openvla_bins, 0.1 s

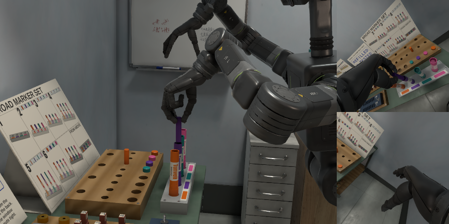R 51 -205 1591, -2 97 24, -100 -4 7, 96, tips 15 -12 123, 21 106 124, 4 106 125, -13 107 122, -28 104 102. L 28 15 1169, -4 97 23, 99 7 -13, 7, tips 15 -34 124, 24 -57 125, 6 -57 126, -10 -41 60, -22 -40 54. Base. Camera 481, 3 -97 -24

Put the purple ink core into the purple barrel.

128 128 128 128 128 128 255 128 128 128 128 128 128 128 128 128 128 128 128 128 128 128 128 130 128 128 128 128 0 128 128 128 128 128 128 128 128 128 128 128 128 128 128 128 128 128 128
